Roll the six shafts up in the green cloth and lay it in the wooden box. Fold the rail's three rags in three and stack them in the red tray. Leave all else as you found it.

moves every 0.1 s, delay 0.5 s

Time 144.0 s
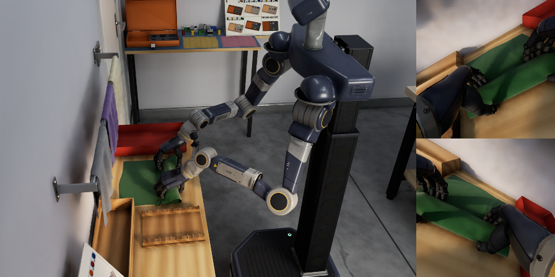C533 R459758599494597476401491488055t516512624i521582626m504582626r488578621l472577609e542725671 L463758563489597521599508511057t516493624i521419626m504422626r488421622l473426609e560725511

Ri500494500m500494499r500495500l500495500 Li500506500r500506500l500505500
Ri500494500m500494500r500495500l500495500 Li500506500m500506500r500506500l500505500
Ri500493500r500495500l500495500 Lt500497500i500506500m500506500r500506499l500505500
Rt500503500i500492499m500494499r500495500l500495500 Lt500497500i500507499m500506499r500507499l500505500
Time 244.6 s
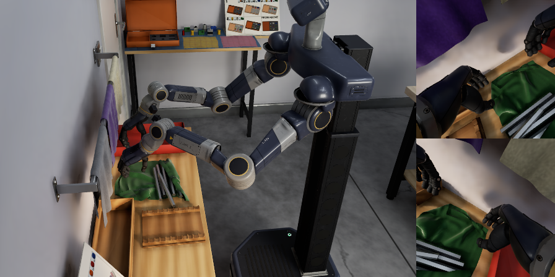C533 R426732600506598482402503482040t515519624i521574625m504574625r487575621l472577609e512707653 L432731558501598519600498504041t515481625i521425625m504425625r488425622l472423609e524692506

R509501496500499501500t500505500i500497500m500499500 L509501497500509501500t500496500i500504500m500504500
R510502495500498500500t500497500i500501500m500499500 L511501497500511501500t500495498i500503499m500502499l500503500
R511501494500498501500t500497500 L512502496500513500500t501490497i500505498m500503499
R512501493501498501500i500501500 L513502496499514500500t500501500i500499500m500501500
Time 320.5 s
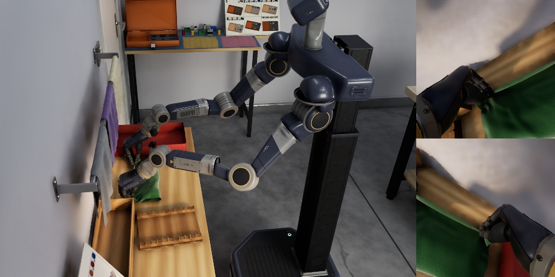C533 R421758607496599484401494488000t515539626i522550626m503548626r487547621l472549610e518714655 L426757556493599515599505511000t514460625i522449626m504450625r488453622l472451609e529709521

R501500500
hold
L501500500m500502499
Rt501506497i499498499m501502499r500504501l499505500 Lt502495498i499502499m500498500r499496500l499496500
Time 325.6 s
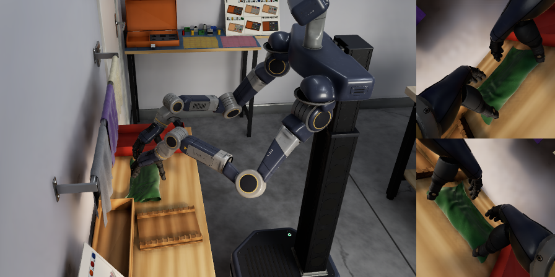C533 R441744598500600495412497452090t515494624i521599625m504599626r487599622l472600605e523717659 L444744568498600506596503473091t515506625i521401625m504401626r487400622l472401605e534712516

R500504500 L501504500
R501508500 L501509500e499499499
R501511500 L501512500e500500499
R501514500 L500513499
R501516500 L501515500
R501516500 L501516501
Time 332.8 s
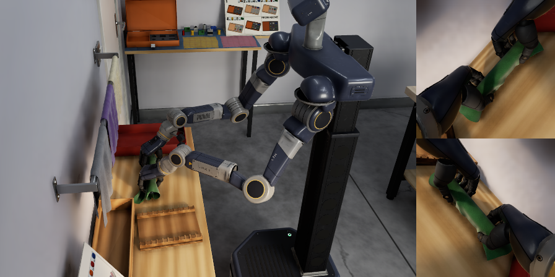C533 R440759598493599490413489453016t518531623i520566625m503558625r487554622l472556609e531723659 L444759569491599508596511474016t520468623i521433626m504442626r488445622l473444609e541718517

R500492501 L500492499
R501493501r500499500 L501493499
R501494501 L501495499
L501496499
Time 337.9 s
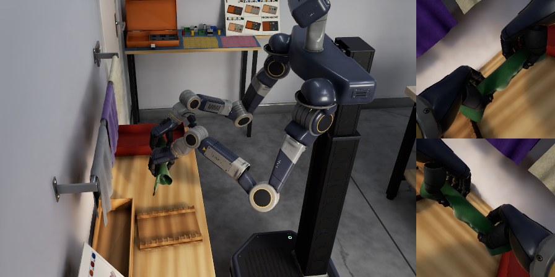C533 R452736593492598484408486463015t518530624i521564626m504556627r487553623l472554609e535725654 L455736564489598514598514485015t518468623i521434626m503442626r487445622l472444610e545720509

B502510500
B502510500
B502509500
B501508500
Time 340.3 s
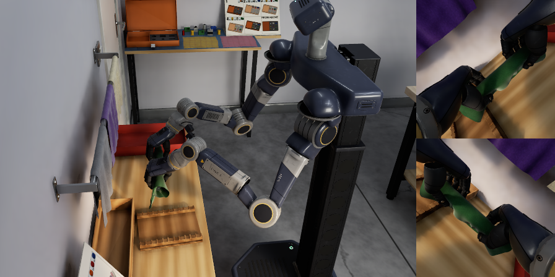C533 R450736576492598484408486463015t518530624i521564626m504556627r487553623l472554609e534725637 L454736547489598514598514485015t518468623i521434626m503442626r487445622l472444610e544720492

B502510501
B502510500
B501510500
B501509500
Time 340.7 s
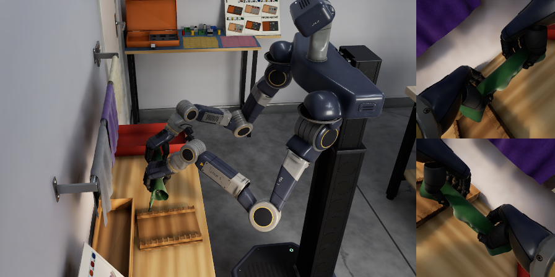C533 R450736572492598484408486463015t518530624i521564626m504556627r487553623l472554609e533725632 L453736542489598514598514485015t518468623i521434626m503442626r487445622l472444610e543720487

B502509500
B502508500
B501507500
B501505500
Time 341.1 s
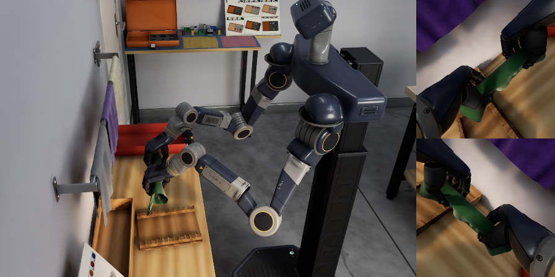C533 R450736567492598484408487463015t518530624i521564626m504556627r487553623l472554609e533725628 L453736538489598514598513485015t518468623i521434626m503442626r487445622l472444610e543720483

B501505500
B501504500
hold
hold
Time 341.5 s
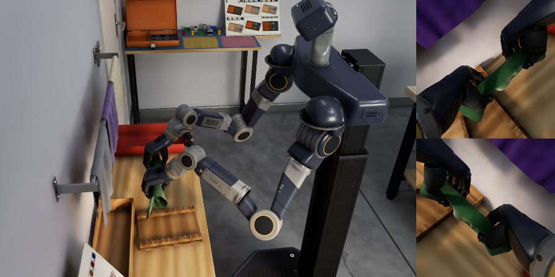C533 R449736563492598484408487463015t518530624i521564626m504556627r487553623l472554609e533725624 L453736534489598514598513485015t518468623i521434626m503442626r487445622l472444610e543720479

B500501500
hold
B500503500
B501504500
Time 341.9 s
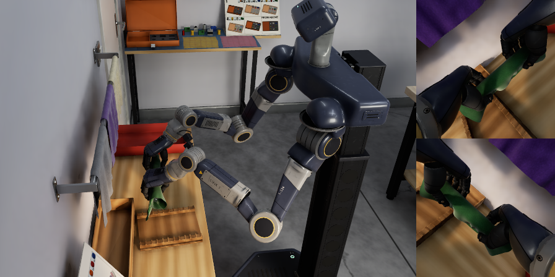C533 R449736562492598484408486463015t518530624i521564626m504556627r487553623l472554609e532725623 L453736532489598514598514485015t518468623i521434626m503442626r487445622l472444610e543720478

B501505500
B501506500
B501508500
B502508500
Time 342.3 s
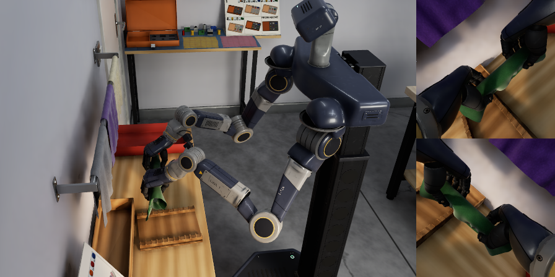C533 R449736562492598484408486463015t518530624i521564626m504556627r487553623l472554609e533725622 L453736532489598514598514485015t518468623i521434626m503442626r487445622l472444610e543720477

B502508500
B502509500
B502510500
B502510500
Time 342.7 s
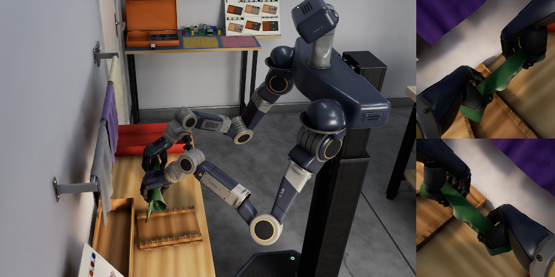C533 R449736559492598484408486463015t518530624i521564626m504556627r487553623l472554609e532725619 L453736529489598514598513485015t518468623i521434626m503442626r487445622l472444610e543720474

B502510500
B502511500
B502511500
B501510500
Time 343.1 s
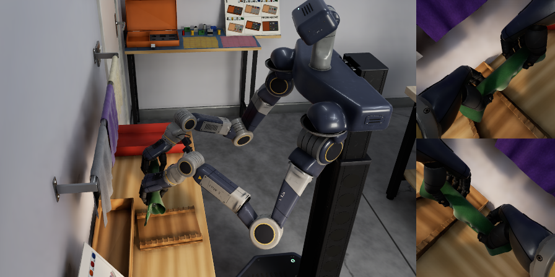C533 R449736555492598484408486463015t518530624i521564626m504556627r487553623l472554609e532725615 L452736525489598514598513485015t518468623i521434626m503442626r487445622l472444610e542720470

B501509500
B502509500
B502508500
B501507500
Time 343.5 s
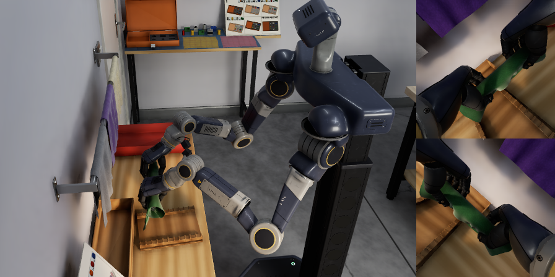C533 R449736550492598484408486463015t518530624i521564626m504556627r487553623l472554609e532725611 L452736520489598514598514485015t518468623i521434626m503442626r487445622l472444610e542720466

B501507500
B501506500
B501504500
B501503500
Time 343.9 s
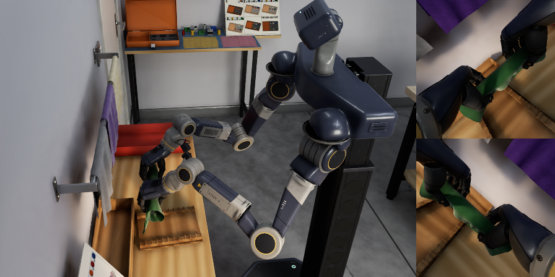C533 R448736546492598484408486463015t518530624i521564626m504556627r487553623l472554609e531725607 L452736516489598514598514485015t518468623i521434626m503442626r487445622l472444610e542720462

B501502500
hold
B500501500
B500502500
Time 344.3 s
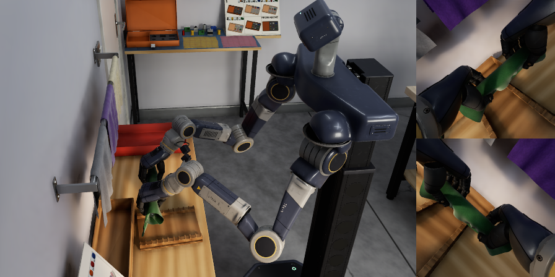C533 R448736543492598484408486463015t518530624i521564626m504556627r487553623l472554609e531725604 L452736514489598514598514485015t518468623i521434626m503442626r487445622l472444610e542720459

B500503500
B501504500
B501505500
B501506500
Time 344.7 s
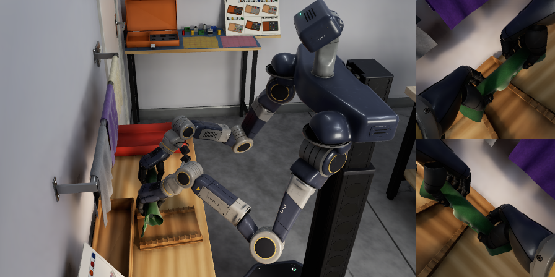C533 R448736543492598484408486463015t518530624i521564626m504556627r487553623l472554609e531725603 L451736513489598514598513485015t518468623i521434626m503442626r487445622l472444610e541720458

B501507500
B502508500
B502509500
B502510500
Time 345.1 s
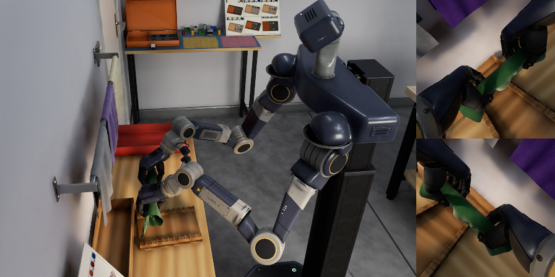C533 R448736541492598484408486463015t518530624i521564626m504556627r487553623l472554609e531725602 L451736512489598514598514485015t518468623i521434626m503442626r487445622l472444610e541720457

B502510500
B502510500
B502510500
B502510500
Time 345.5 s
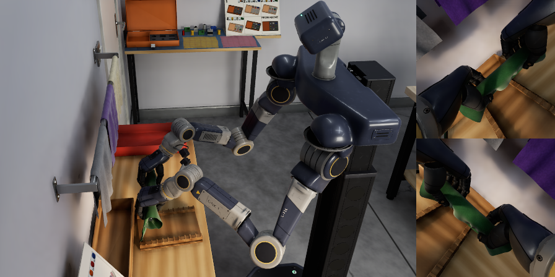C533 R448736538492598484408486463015t518530624i521564626m504556627r487553623l472554609e531725598 L451736508489598514598514485015t518468623i521434626m503442626r487445622l472444610e541720453

B501510500
B501510500
B502509500
B502508501
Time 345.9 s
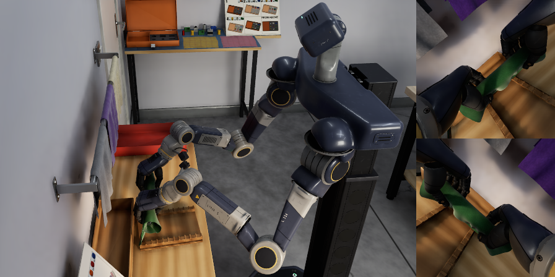C533 R447736533492598484408486463015t518530624i521564626m504556627r487553623l472554609e530725594 L451736504489598514598514485015t518468623i521434626m503442626r487445622l472444610e541720449

B501508501
B501507500
B501505499
B501504500
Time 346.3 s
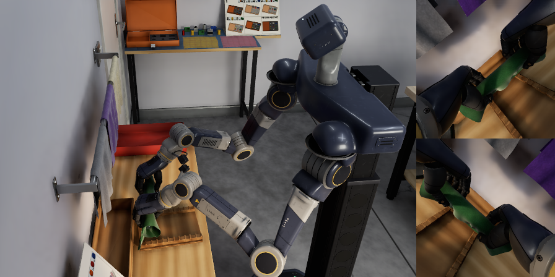C533 R447736529492598484408486463015t518530624i521564626m504556627r487553623l472554609e530725589 L451736499489598514598514485015t518468623i521434626m503442626r487445622l472444610e540720444

B501503500
B501502500
hold
B500501500
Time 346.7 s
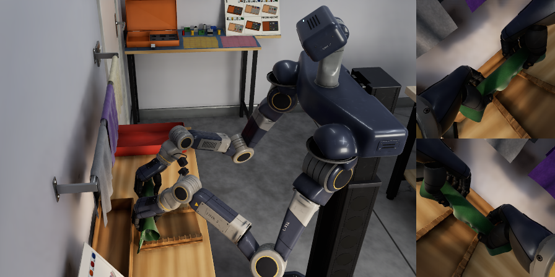C533 R447736526492598484408486463015t518530624i521564626m504556627r487553623l472554609e530725586 L451736496489598514598514485015t518468623i521434626m503442626r487445622l472444610e540720441

B500502500
B500504500
B501506500
B501507500
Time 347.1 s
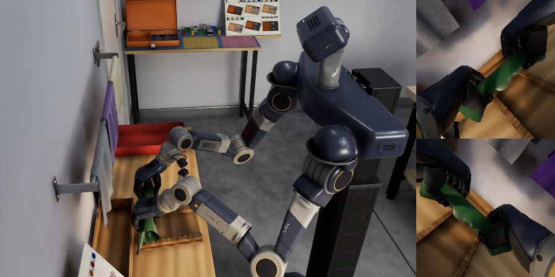C533 R447736525492598484408486463015t518530624i521564626m504556627r487553623l472554609e530725585 L450736495489598514598514485015t518468623i521434626m503442626r487445622l472444610e540720440

B502508500
B502508500
B502509500
B501510500
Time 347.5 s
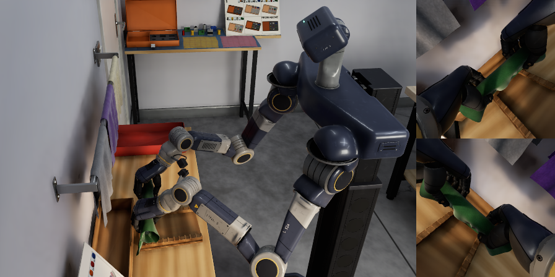C533 R447736523492598484408486463015t518530624i521564626m504556627r487553623l472554609e530725584 L450736494489598514598514485015t518468623i521434626m503442626r487445622l472444610e540720439

B502510500
B502510500
B502510500
B502509500
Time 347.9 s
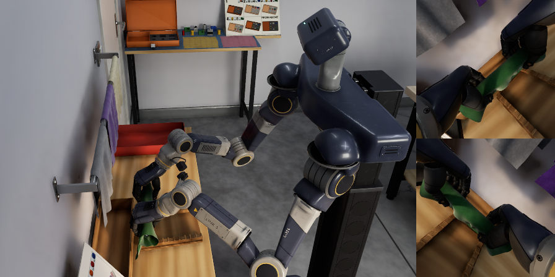C533 R446736519492598484408486463015t518530624i521564626m504556627r487553623l472554609e530725580 L450736490489598514598513485015t518468623i521434626m503442626r487445622l472444610e540720435

B502508500
B501508500
B501507500
B501505500
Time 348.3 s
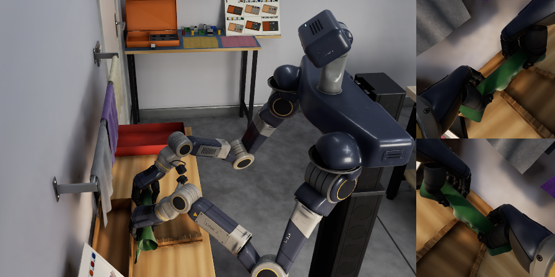C533 R446736515492598484408486463015t518530624i521564626m504556627r487553623l472554609e529725576 L450736485489598514598514485015t518468623i521434626m503442626r487445622l472444610e540720431

B501504500
hold
hold
hold
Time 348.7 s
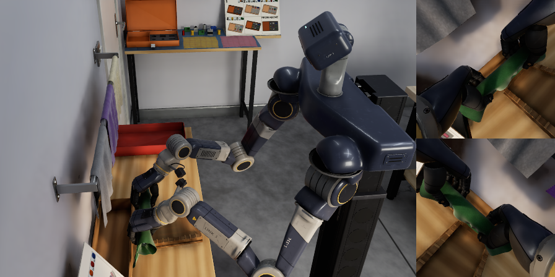C533 R446736511492598484408486463015t518530624i521564626m504556627r487553623l472554609e529725572 L449736482489598514598514485015t518468623i521434626m503442626r487445622l472444610e539720427

R501499501500500500500 L501499501500500500500
L501499500
hold
hold
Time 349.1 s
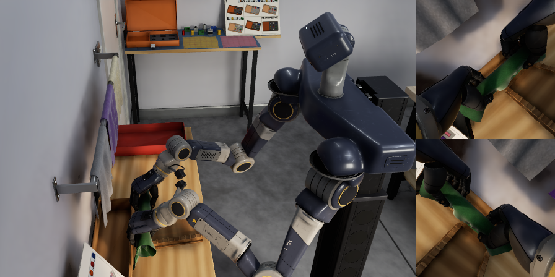C533 R446736510492598484408487463015t518530624i521564626m504556627r487553623l472554609e529725571 L449736481489598514598514485015t518468623i521434626m503442626r487445622l472444610e539720426

hold
hold
hold
hold
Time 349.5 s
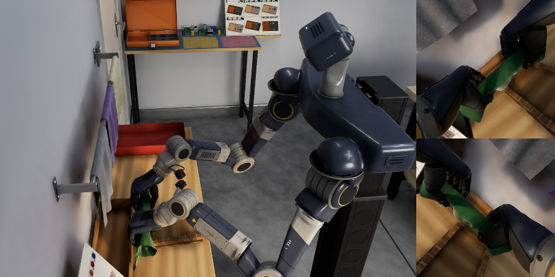C533 R446736510492598485408487463014t518530624i521564626m504556627r487553623l472554609e529725571 L449736481489598514598513485014t518468623i520434626m503442626r487445622l472444610e539720426

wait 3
R499499500 L499499500
R496500500 L496500499
R492502499 L491502499
R488503499499501500500 L488503498
R485504499 L485503498500499501500
R484503499 L484503498
R484503499 L484504498
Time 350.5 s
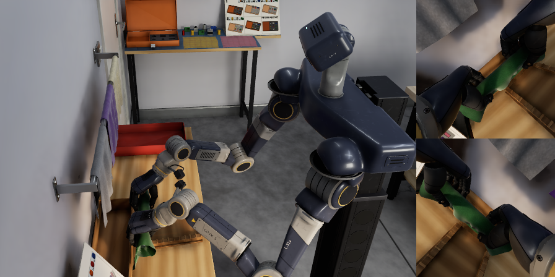C533 R445736510492598484408487463014t518530624i521564626m504556627r487553623l472554609e528725571 L448736481489598514598513485014t518468623i520434626m503442626r487445622l472444610e538719426

R485504499 L485505498
R486505499 L486505498m501512495
R487506499 L487506498
R488507500 L487506498500500500500
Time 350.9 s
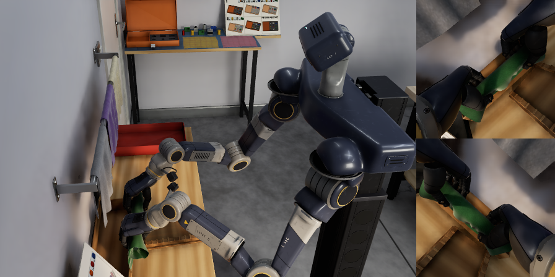C533 R438738509492598484408487463014t518530624i521563626m504556627r487553623l472554609e524722571 L442738480489598514598513485014t518468623i520435626m503442626r487445622l472444610e535717427

R488507500 L488507498
R489507500500500499500 L489507498500499500500
R490507500 L490507498500499499500
R492507500500501499500 L492507498
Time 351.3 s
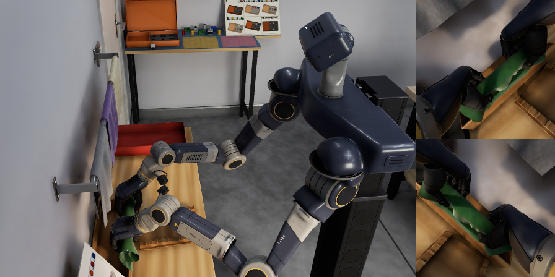C533 R431741509492598484408487463014t518530624i521564626m504556627r487553623l472554609e520720570 L435741479489598514598513485014t518468623i520435626m503443626r487445622l472444610e531715428

R494508500 L494508498499500499500
R494507500501500499500 L495508499
R495506500501500498500 L495507499500499499500
R496506500 L496507499500499499500
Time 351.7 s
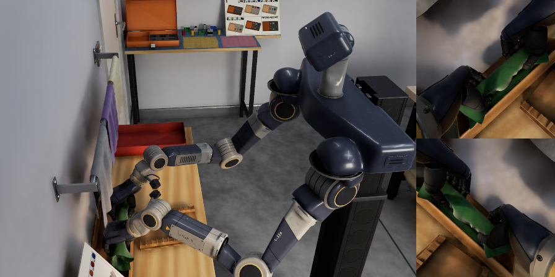C533 R426745508493598484408488463014t518530624i521564626m504556627r487553623l472554609e517718568 L429745479490599514598512485014t518468623i520435626m503443626r487445622l472444610e528712429

R497506500500500499500 L497506499499500499500
R497506501t500520494 L498505499t500478491i500518494r500503499l500502500
R497505501t500517494i499487496 L498505499500500499500t500480492i500517495
R498505501501500499500r501497498 L498506499
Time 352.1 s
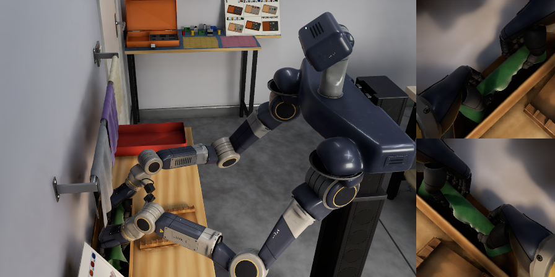C533 R423749508495599485407490463014t518530624i521563626m504556627r487553623l472554609e514716567 L426749478492599514598510485013t518467623i520435626m503443626r487445622l472444610e525711431

R498505500 L498505499
R498505500 L499505499m501508496
R499504501500500500500 L499503499500500500500t500480493
R500502501 L500502500t499481493i500516495
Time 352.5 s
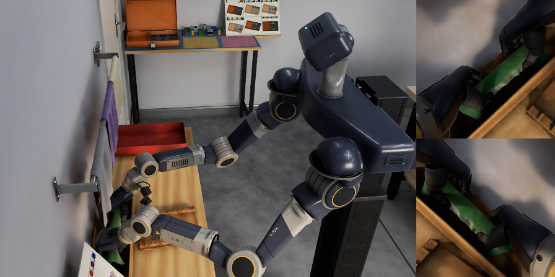C533 R421753507497599485407491463009t518533623i521562626m504554626r487551622l472552609e513715566 L424753478494599513599508485007t519463622i521437625m503446625r487447622l472446610e524710432

R500501501 L500501500
Lm501508497
Lt499481493
Lt499482493
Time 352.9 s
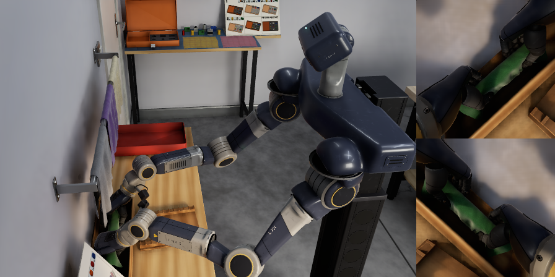C533 R420755507498599486407493463009t518534623i520562625m504553626r488551622l472552609e512714565 L423755478495599513599507485007t518463622i521437625m503446625r487447622l472446610e523710433

Rt499516495 Lr501502500
Lt499482494i499515496
hold
hold
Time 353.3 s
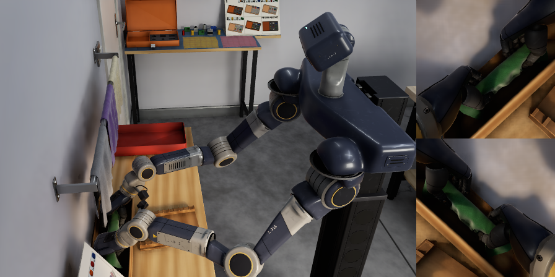C533 R420756507498599486407493463009t518534623i520562625m504553626r488551622l472552609e512714565 L423756478495599513599507486007t519464622i521437625m503446626r487447622l472446610e523709434

Lt499482494l501502499
Lt499483494r500502499
Lt499484495i499514496
Lt499485495m501507497
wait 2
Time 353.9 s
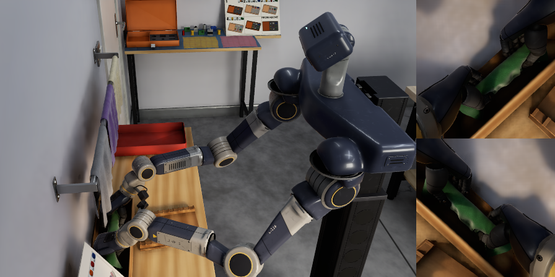C533 R419756507498599486407493463009t518534623i520562625m504553626r488551622l472552609e512714565 L423756478495599513599507485008t519464623i521437626m503446626r487448622l472446609e523709434

hold
hold
Li500513496
hold
Lt498485495
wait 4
L502499500
R502500500t499513496i500491497m500496497r500501500l500502501 L503499500t498489496i499510497m500503497r500499500l500499500e498497498
R503499500t498503499i500498499m500505499r499509500l499509501 L503499500t497498500i500503499m500495499r500492500l499493501
R503498501t497494501i500505500m500512499r499514500l499514500 L503498500t497508501i500496499m500487499r500485500l500485500
R503497501t497491501i500506500r500516500l499514500 L503497500500500500500t497510502i500495500l500489500
R503497500t498491501i500506500m500511500r501509500l501509500 L503496500t497509501i500495500m500490500r500492500l501493499
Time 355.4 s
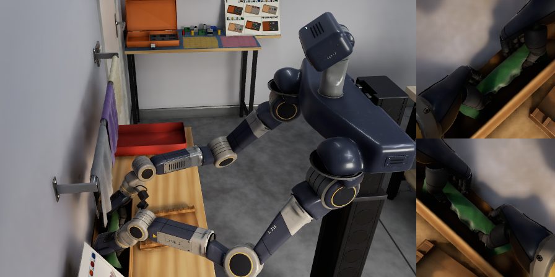C533 R419756507498599486407493463009t518534623i520562625m504553626r488551622l472552609e512714565 L423756478495599513599507486008t519465623i521437626m504447626r487448622l472446609e523709434

Rt499494501m500505500r501505500l501505500 Lt498506500i500498500m500496500r500496500l501495500
Ri501500500
Ri500499500
Rt500502500
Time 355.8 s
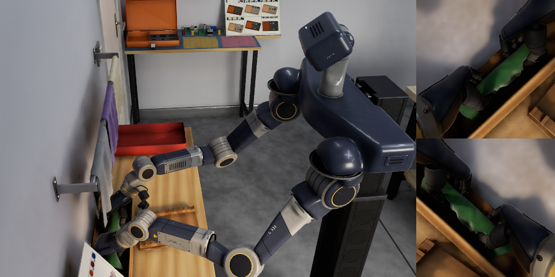C533 R420756508498599486407493463021t516528624i521566625m504563625r487564622l471566610e513714565 L424756478495599513599507486022t516471624i521434625m504436625r487435622l472434610e523709433

Ri500498500 Lt501495499r500505500l500505500
Rt500504499 Lt501490499i500504499m500501500
R502498500 Lt501487498i500506499m501502500
Rt500503499 L502498500t501489498
